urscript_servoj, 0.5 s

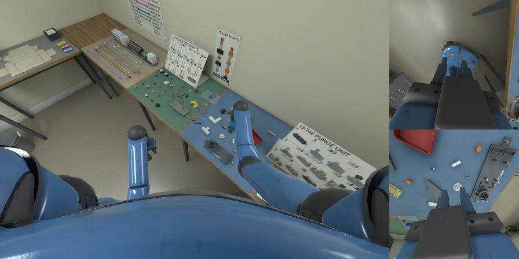R joints 0 22 72 0 -94 110, 569 -215 920, 0 0 -100, -94 33 0, 30. L joints 9 -8 117 0 -108 8, 375 265 960, 0 0 -100, 30 -95 0, 33. Torso joints 817. Base. Camera 96 3 1726, 50 2 -87, 5 -100 0
servoj([-0.0020, 0.3852, 1.2537, -0.0009, -1.6421, 1.9130]) # right
rq_move(174) # right
servoj([0.1646, -0.1406, 2.0357, -0.0010, -1.8929, 0.1373]) # left
rq_move(164) # left
set_torso([0.817])
set_base([0.000, 0.000, 0.0000])

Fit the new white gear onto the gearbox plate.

servoj([-0.0765, 0.4239, 1.0265, -0.0026, -1.4505, 2.3175]) # right
servoj([0.1636, -0.1410, 2.0364, -0.0012, -1.8930, 0.1382]) # left
set_base([0.000, 0.000, 0.0001])
